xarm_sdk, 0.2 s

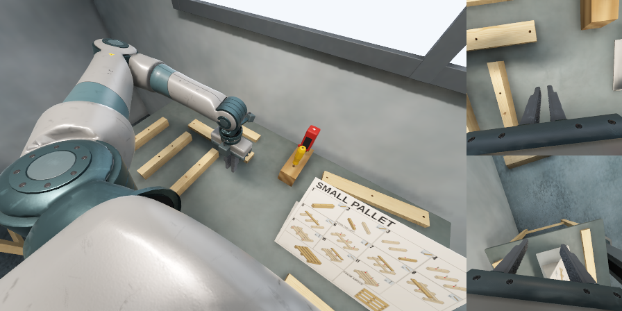R 423 -543 279, 0 0 -100, -91 41 0, 76. L 402 275 149, 0 1 -100, 2 -100 -1, 16. Base. Head 37 54. Camera 112 43 729, 47 36 -81, 61 -80 0
right.set_servo_cartesian([423.4, -542.8, 278.6, -179.8, 0.1, -113.9])
right.set_gripper_position(507)
left.set_servo_cartesian([401.8, 274.6, 149.1, -179.7, 0.2, 1.1])
left.set_gripper_position(108)
base.move(0.0, 0.0, 0.0)
head.move(37.2, 53.8)

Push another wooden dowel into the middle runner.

right.set_servo_cartesian([423.5, -542.9, 278.3, -179.9, 0.1, -113.9])
left.set_servo_cartesian([437.8, 214.5, 165.5, -180.1, -0.1, 1.6])
base.move(0.1, -0.1, 0.0)
